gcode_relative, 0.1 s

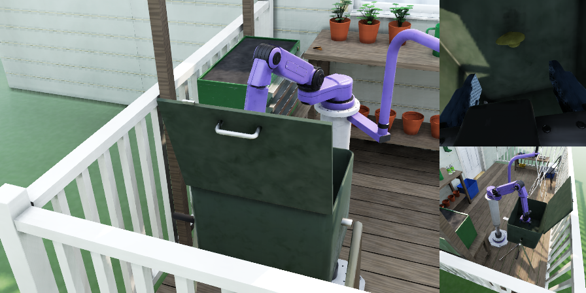R 408 209 813, -13 16 -98, -79 -61 1, 94. Camera 988 1410 1826, -29 -81 -52, -93 37 -6

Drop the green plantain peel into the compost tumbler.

G91 G1 X-0.1 Y-0.1 Z0.9
